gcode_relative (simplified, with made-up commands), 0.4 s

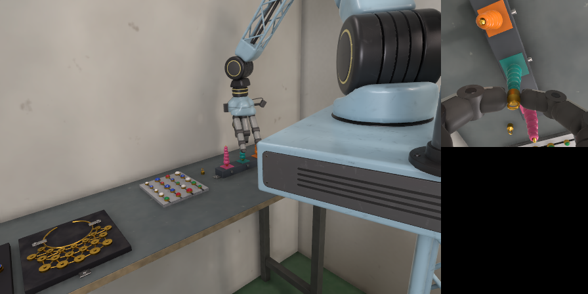R 591 -306 115, 1 0 -100, -79 62 -1, 11, tips 0 -19 158, 30 115 165, 0 15 160, -30 119 162. Base. Camera -55 582 457, 62 -72 -31, -77 -63 -7

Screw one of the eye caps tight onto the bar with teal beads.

G91 G1 X0.8 Y0.7 Z-0.1 A0.2 B0.1 C-43.5 S7.4
M100 (thumb) 0.0 -0.9 0.5
M100 (index) 0.0 -0.8 1.2
M100 (ring) 0.0 -1.5 0.8
